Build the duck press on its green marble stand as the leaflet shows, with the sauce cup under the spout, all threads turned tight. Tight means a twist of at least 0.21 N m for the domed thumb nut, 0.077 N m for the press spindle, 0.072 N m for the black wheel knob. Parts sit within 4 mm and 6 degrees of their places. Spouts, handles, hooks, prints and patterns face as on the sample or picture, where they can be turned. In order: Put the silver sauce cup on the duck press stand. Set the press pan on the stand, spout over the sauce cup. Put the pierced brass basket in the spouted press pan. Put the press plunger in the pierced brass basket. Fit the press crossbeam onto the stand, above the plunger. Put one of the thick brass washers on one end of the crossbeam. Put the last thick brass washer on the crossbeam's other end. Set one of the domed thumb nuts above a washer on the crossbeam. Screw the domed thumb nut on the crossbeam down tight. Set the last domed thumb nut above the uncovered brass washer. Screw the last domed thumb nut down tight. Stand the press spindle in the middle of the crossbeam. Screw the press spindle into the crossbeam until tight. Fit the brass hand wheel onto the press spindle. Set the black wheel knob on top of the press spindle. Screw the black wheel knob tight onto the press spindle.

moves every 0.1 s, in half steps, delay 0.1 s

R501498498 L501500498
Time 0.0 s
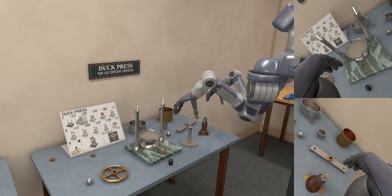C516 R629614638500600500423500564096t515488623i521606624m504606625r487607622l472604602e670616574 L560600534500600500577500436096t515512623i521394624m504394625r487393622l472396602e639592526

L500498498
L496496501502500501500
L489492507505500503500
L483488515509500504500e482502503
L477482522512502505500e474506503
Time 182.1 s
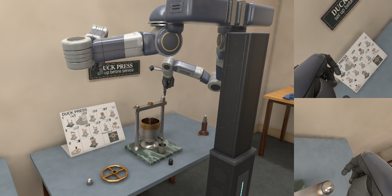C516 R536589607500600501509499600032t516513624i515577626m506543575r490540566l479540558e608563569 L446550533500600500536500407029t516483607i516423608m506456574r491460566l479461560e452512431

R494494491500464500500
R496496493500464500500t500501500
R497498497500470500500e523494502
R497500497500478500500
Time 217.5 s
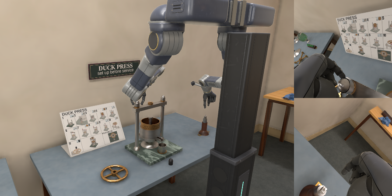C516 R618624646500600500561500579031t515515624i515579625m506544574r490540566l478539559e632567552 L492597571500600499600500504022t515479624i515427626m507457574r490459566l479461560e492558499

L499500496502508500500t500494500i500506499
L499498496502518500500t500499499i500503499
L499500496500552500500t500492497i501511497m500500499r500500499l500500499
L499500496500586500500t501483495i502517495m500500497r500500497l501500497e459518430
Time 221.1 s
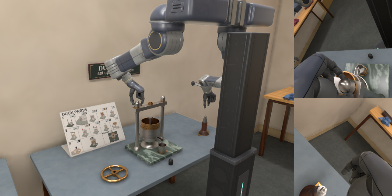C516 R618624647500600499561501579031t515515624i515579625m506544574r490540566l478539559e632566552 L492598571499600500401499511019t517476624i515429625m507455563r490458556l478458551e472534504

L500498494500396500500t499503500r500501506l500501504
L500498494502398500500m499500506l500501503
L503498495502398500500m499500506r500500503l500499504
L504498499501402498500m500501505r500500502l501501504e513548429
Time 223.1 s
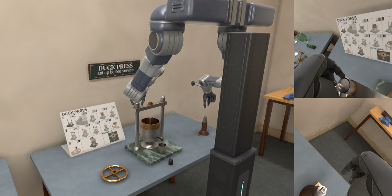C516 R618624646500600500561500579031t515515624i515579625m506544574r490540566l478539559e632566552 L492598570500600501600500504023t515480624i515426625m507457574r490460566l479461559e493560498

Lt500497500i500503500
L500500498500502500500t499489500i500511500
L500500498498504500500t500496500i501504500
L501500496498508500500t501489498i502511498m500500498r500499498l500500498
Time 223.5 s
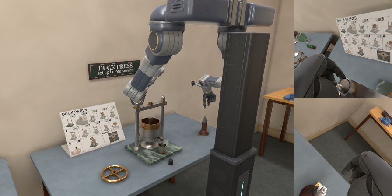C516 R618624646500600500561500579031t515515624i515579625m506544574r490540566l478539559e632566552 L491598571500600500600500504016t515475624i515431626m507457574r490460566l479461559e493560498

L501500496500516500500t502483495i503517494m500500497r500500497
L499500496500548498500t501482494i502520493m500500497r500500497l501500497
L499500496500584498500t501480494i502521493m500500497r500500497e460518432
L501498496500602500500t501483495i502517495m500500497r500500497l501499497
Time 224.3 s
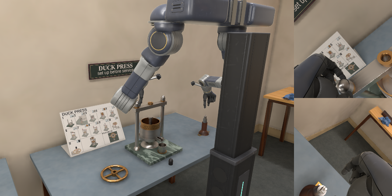C516 R618624646500600500561500579031t515515624i515579625m506544574r490540566l478539559e632566552 L492598570500600499551499414013t516473624i516433625m507457567r490460560l479460554e482564476

L500498498501600498500
L498500499500596498500m500499498r500499498l500499499
L498500499500594498500
L498500499500594498500
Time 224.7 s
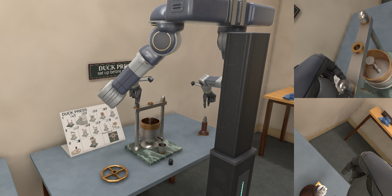C516 R618624646500600500561500579031t515515624i515579625m506544574r490540566l478539559e632566552 L492598570499600499478499403013t516473624i515433625m507456564r491460557l479460552e471557470

L498500499500594498500m500499499r499499499l500499499
L498500500500596498500
L498500500500600498500
L498498500500604498500t500480494r500498499
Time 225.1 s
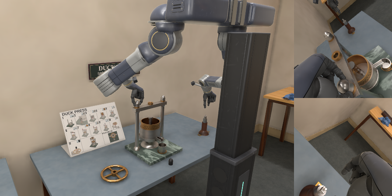C516 R618624646500600500561500579031t515515624i515579625m506544574r490540566l478539559e632566552 L491598570499600499418499442014t517473624i515433625m507455563r490459556l478458551e465547479

L500500500500606498500
L500498502500598498500
L502498501498580499500
L502498501498554500500
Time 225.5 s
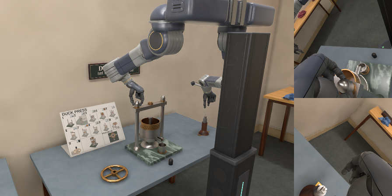C516 R618624646500600500561500579031t515515624i515579625m506544574r490540566l478539559e632566552 L491598570500600500401500514014t517473624i516433625m507455563r490457556l478458551e470537501

L502498500500526500500
hold
hold
L499498496500500500500
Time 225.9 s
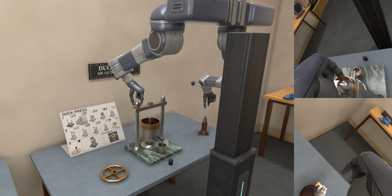C516 R618624646500600500561500579031t515515624i515579625m506544574r490540566l478539559e632566552 L491598570500600500405500531014t517473624i516433625m507455563r490457556l478458551e475534508

Lt498480494
hold
hold
Lt500482494
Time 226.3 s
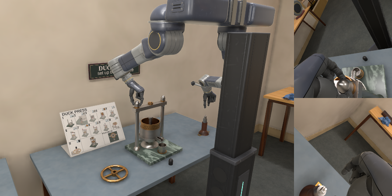C516 R618624646500600500561500579031t515515624i515579625m506544574r490540566l478539559e632566552 L491598570500600500405500531013t516472624i516433625m507455563r490457556l478458551e475534508

L502498501500498500500t500491498i501509498
L504498501500494500500t501500500i500499500
L504498501500490500500t500502500i500499500
L504498501500482500500t500503500i500498500
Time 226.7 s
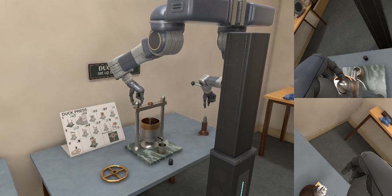C516 R618624646500600500561500579031t515515624i515579625m506544574r490540566l478539559e632566552 L491598570500600500405500530015t516473624i516432625m507455563r490457556l478458551e475534508

L504500499500448500500t499503500i500497500
L501500498500412500500
L500498494500396500500i500499500e461552396
L500496494500396500500t500502500m500501503r500502502l500501502
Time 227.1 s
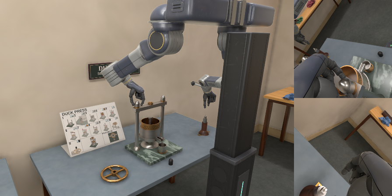C516 R618624647500600499561501579031t515515624i515579625m506544574r490540566l478539559e632566552 L491598571499600500400499492020t516477624i516429625m507455563r490457556l478458551e469541496

L501496496502398500500t499502500i499499500m500501506r500501503l500501503
L501496498502400500500t499502500r500502507l501503504
L504498499500404500500m500500506l501501505e509534440
L504498501500406500500m499500506r500501503
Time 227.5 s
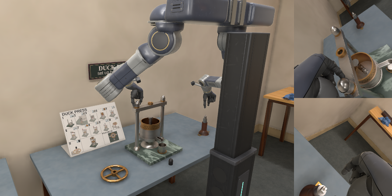C516 R618624646500600500561500579031t515515624i515579625m506544574r490540566l478539559e632566552 L491598570499600499443499418022t515479624i515428625m507456568r490459561l479461555e467551476

L502498500502408500500r500500502l500500503
L501498498502406500500r500500502
L501498496500402500500m500500501l500500502
L500498498499398502500r500500502
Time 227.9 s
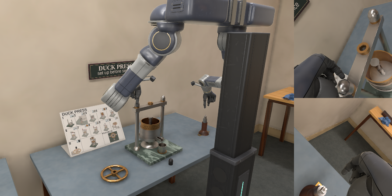C516 R618624646500600500561500579031t515515624i515579625m506544574r490540566l478539559e632566552 L492598570501600500510500401023t515479624i515427625m506456573r490460564l478461558e474560469

L498500499499396502500r500500502e544518553
L500502498499394502500
L497502497499394502500e535490582
L497500497499394502500
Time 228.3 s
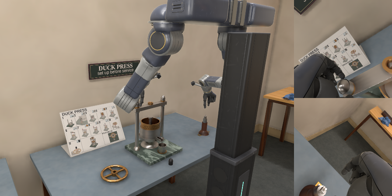C516 R618624646500600500561500579031t515515624i515579625m506544574r490540566l478539559e632566552 L492598571501600500578499437022t515479624i515427625m506457574r490460566l478461559e485565479

L499500496500402500500
L503500495500422500500
L501498496498448500500
L501498496498476500500
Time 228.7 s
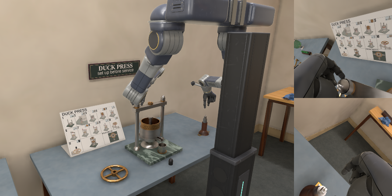C516 R618624647500600500561500579031t515515624i515579625m506544574r490540566l478539559e632566552 L492598571500600500600500498022t515479624i515427625m506457574r490460566l478461559e493561495

hold
hold
hold
hold
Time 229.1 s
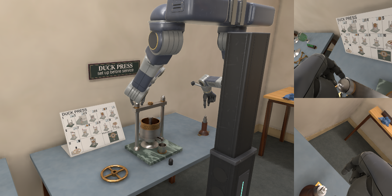C516 R618624646500600500561500579031t515515624i515579625m506544574r490540566l478539559e632566552 L492598570500600500600500504022t515479624i515427625m506457574r490460566l478461559e495560498

Lt500497500i500502500
L499500496500502500500t500489500i501511500
L499500496502504500500t500489500
L499500496502508500500t500489500i501511500e490500494
L501500496500516500500t501488496i502513496m500500499r500500499l501500499e487500491
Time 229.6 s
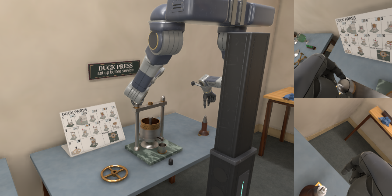C516 R618624646500600500561500579031t515515624i515579625m506544574r490540566l478539559e632566552 L491598570500600500600500502014t515473625i515432626m506457574r490460566l478461559e494560497

L499500496500550500500t503472489i505529488m500500497r500500497l501500498
L500500498500586500500t505458478i508542476l501500497
L501498498500602500500i504540478m500500497r500500497e460522415
L500498498500606500500t512458479i501540478m500500497r500500497l500500498
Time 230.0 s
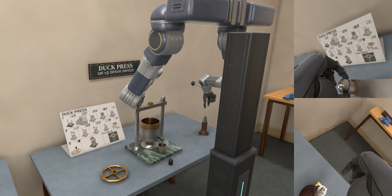C516 R618624646500600500561501579031t515515624i515579625m506544574r490540566l478539559e632566552 L491598570500600500594500466010t510471624i522435625m506456571r490460564l479460558e490563488

L499498496500608500500m500500497r500500497l500500498e459504422
L499498496502608500500t512458478i506540478m500500497r500500497l500500498
L499498496502606500500
L500498498500602500500m500500497r500499497l500499498e439458479
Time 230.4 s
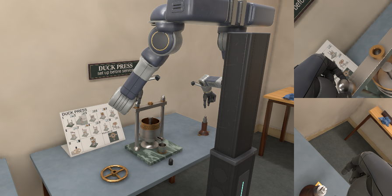C516 R618624646500600500561500579031t515515624i515579625m506544574r490540566l478539559e632566552 L492598570500600499530500405011t514471624i516433625m506456567r490460560l479460555e481564472

L500498500500598500500
L500500500500596498500m500500497l500499498
L502500500500594498500m500499498r499499498l500499498
L502500500500596500500
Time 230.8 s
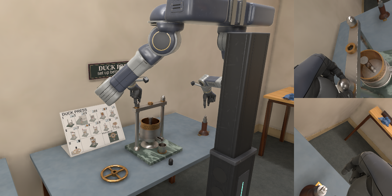C516 R618624646500600500561500579031t515515624i515579625m506544574r490540566l478539559e632566552 L491598570499600499457499410011t518471624i515433625m506456564r490459558l478459552e468554471

L502500500500600500500
L504500499500604498500t503459479m500499499r500498499
L503500497500606498500
L503500497498608499500
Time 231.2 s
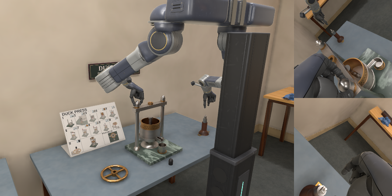C516 R618624646500600500561500579031t515515624i515579625m506544574r490540566l478539559e632566552 L491598570499600500407499464011t519470624i515433625m506455563r490457556l478459551e466545485

L503498497498598500500
L505498497500572500500
L505498495498546500500t499460480i509542478e532468554
L502498493498522500500
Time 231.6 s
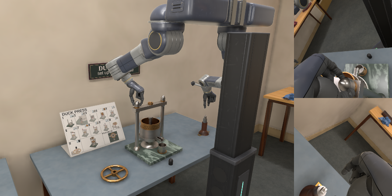C516 R618624647500600500561500579031t515515624i515579625m506544574r490540566l478539559e632566552 L491598571500600501403500525011t523470624i515433625m506455562r490457556l478459551e473535505

hold
Lt496461479i509542477
L502498493498502500500
hold
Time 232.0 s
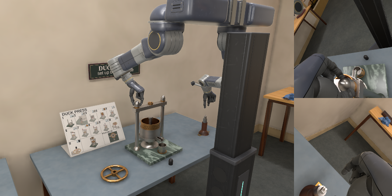C516 R618624646500600500561500579031t515515624i515579625m506544574r490540566l478539559e632566552 L491598571500600501405500530011t522470624i515433625m506455562r490457556l478459551e475533508

Lt496461480
Lt497475490i505528489
L502498493500500500500t499495499i501505499
L502498493500498500500t500501500i500499500
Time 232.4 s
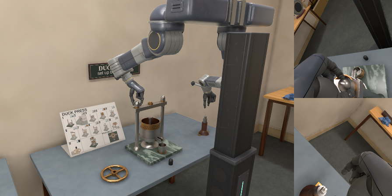C516 R618624646500600500561500579031t515515624i515579625m506544574r490540566l478539559e632566552 L491598571500600500405500531012t522471624i515433625m506455562r490457556l478459551e475533508

Lt500501500i500497500
L501500496500496500500t500502499i500496500
L501500496500492500500t499507499i500493500m500501502r500501501l500501501
L501498496500476500500t496507500i500495500m500501505r500501502l501502503
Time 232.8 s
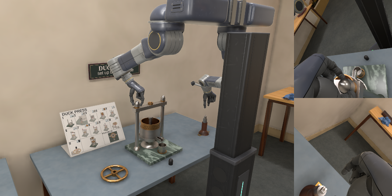C516 R618624646500600500561500579031t515515624i515579625m506544574r490540566l478539559e632566552 L492598571500600500404500528018t522475624i515429625m506455562r490457556l478459551e474533508

L499498496500444500500t494505500i500499500m500501506r500502506l501502505
L497500497502418500500t495501501m500500506r500501504l500500504
L499498494502410500500m500500506r500501507l500500503e464544408
L501496496502408500500m500501505r500501505
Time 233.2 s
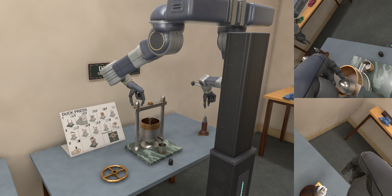C516 R618624646500600500561501579031t515515624i515579625m506544574r490540566l478539559e632566552 L491598571499600500402499482024t516480624i515427625m506456569r490459561l478460556e469540496

L501498496500408500500m500500502r500501503l500500502
L501498498500408500500t499500500m500500502r500500502e496536427
L504498499502408500500r500500501l500500502
L504498499501410498500
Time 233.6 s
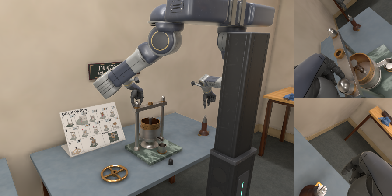C516 R618624646500600500561500579031t515515624i515579625m506544574r490540566l478539559e632566552 L491598570499600499431499428023t516480625i515427625m506456573r490460565l478460558e465548477

L501498498501410498500
L500498498500414500500
L500498498500430500500l501501501
L500498498500452500500
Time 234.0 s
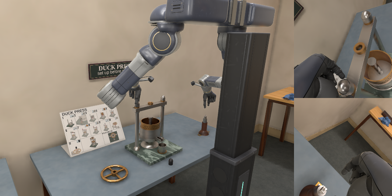C516 R618624646500600500561500579031t515515624i515579625m506544574r490540566l478539559e632566552 L492598570500600500497500400023t515480625i515427625m506456574r490460566l478460559e471557469

L499500496500476502500
hold
hold
hold
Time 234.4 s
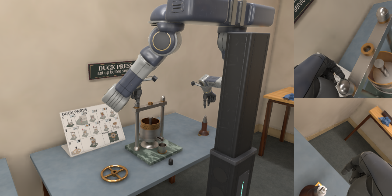C516 R618624646500600500561500579031t515515624i515579625m506544574r490540566l478539559e632566552 L492598570500600501513501401023t515480625i515427625m506456574r490460566l479461560e475560469

hold
hold
L501500496
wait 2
Lt500497500i500502500
L500500498500502498500t500489500i501510500
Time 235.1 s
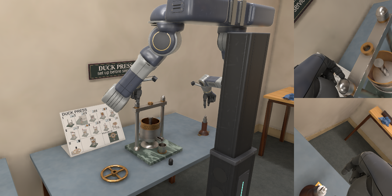C516 R618624646500600500561500579031t515515624i515579625m506544574r490540566l478539559e632566552 L492598570500600500513500401023t515480625i515427625m506456574r490460566l479461560e475561469

L500498498500504498500t500488500i501511500
L500498498500508500500t500488500i501511500
L500498498500512500500t501488496i501511497m500500499r500500499l500499499e486486502
L500500498500528500500t503471488i504526489m500500497r500500497l500500498
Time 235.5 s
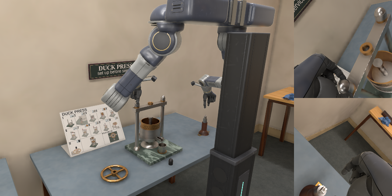C516 R618624646500600500561500579031t515515624i515579625m506544574r490540566l478539559e632566552 L492598570500600500510500400014t515474626i515433626m506456574r490460566l479461560e474560469

L500500498500548500500t505457478i508540478l501500497
L500498498500556500500t504457478i508540478m500500497r500500497l501500497
L501498498502558500500t502456477i509541477m500500497r500500497
L503498497502546500500t499457478m500500497r500500497l501500497
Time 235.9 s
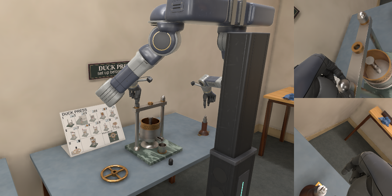C516 R618624646500600500561500579031t515515624i515579625m506544574r490540566l478539559e632566552 L491598570500600499484499401011t520472624i515434625m506456571r490460563l479461557e468554469

L506496499500530500500t497458478i509542477m500500497r500500497
L506496499500522498500t495458478m500500497r500500497l500500498
L505498497500522498500m500500497r500499497l500500498
L505498497500522500500
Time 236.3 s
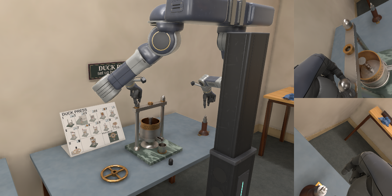C516 R618624646500600500561500579031t515515624i515579625m506544574r490540566l478539559e632566552 L491598570500600500454500411010t523471624i515434625m507456567r491460560l479461554e466551472

L505498497500522500500t494458478i509543476m500500497l500499498
L505498497500522500500m500499498r499499499
L505498497500522500500
L505498497500522500500t492459479m500499499r499499499l500499499
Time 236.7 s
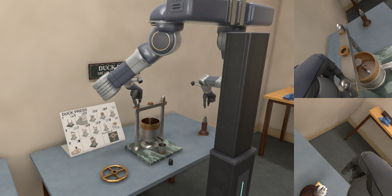C516 R618624646500600500561500579031t515515624i515579625m506544574r490540566l478539559e632566552 L491598570500600500442500419010t523470624i515434625m507456564r490459557l479460552e465549474

L507498496498522500500e495486520
L507498496498522500500e495484522
L501498498500496500500t490459478i508543475r500499499l500499500e502504500
Le504510493
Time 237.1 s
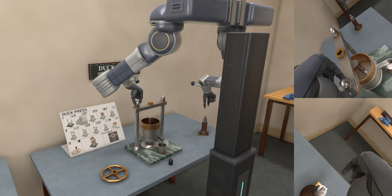C516 R618624646500600500561500579031t515515624i515579625m506544574r490540566l478539559e632566552 L491598570500600500431500428011t524470624i515434625m507455563r490458556l478459551e464547477

hold
Lt489459479i508544475
hold
Lt493466485i506536483
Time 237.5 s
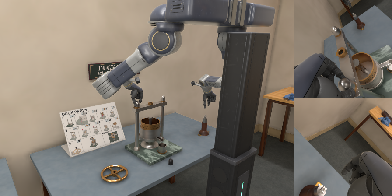C516 R618624646500600500561500579031t515515624i515579625m506544574r490540566l478539559e632566552 L491598570500600501435500424011t523470624i515433625m507455563r490457556l478458551e465549475

Lt495489497i502513497
L504496499500498500500t500501500i500499500
L505496497500496500500t500502500i500497500
L505496497500496500500t499502500i500496500
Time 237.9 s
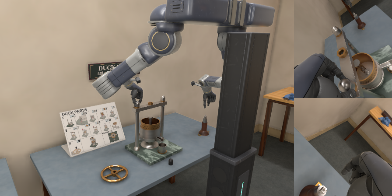C516 R618624646500600500561500579031t515515624i515579625m506544574r490540566l478539559e632566552 L491598571500600500436500423014t524473624i515433625m507455563r490457556l478458551e465549475

L503496497500496500500t499502499i500496500
L503494497500494500500t496512499i500489500m500501505r500500503l501502504
L501488498500488500500t493513499i500492500m500501506r500501504l500501503
L499480496500480500500t493509500m500500506r500502507l501502506
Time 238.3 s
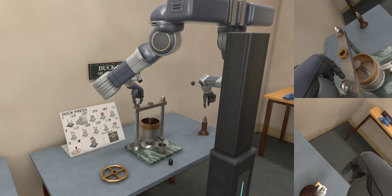C516 R618624646500600500561500579031t515515624i515579625m506544574r490540566l478539559e632566552 L492597571500600500440500420026t521481624i515424625m507456565r490458558l478460553e465549475

L499466496500466500500t496502500m500500506r500501504l500500503
L501456498500456500500t498499501m500501505r500499503l500500503
L501458498500458500500r500500502l500500502e494494493
L499466496500468500500t499499500m500500502r500500502e495492497
